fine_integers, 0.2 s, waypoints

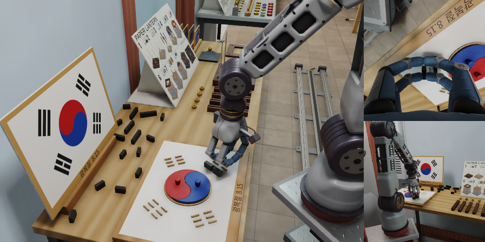R 551 -186 57, 0 -1 -100, 98 21 -1, 0, tips 18 -8 130, 18 5 130, -18 10 131, -18 -11 131. Base. Camera 1004 362 666, -41 -72 -57, -87 49 0
55133,-18604,5684,19720,24425,-142,0,1842,-789,13002,1842,538,12986,-1842,950,13070,-1842,-1122,13085,0,0,0

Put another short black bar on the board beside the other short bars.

54853,-17580,4667,19760,24453,-75,0,1842,-648,12881,1842,318,12831,-1842,463,12819,-1842,-732,12899,-17,-16,-1
